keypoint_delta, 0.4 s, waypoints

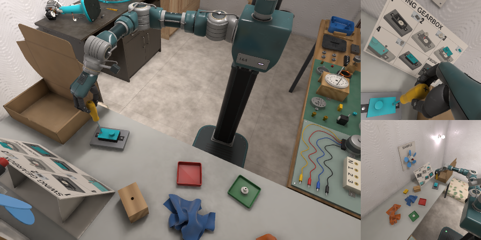R -312 651 605, 1 100 -2, -61 -2 -79, 19, tips 16 27 124, 24 63 125, 6 60 126, -10 43 55, -22 41 50. Base. Camera 1645, 4 76 65, 100 -5 0

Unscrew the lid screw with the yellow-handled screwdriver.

R500496501491499488510499511t503520494i497485495m500497499r500499500l500500500
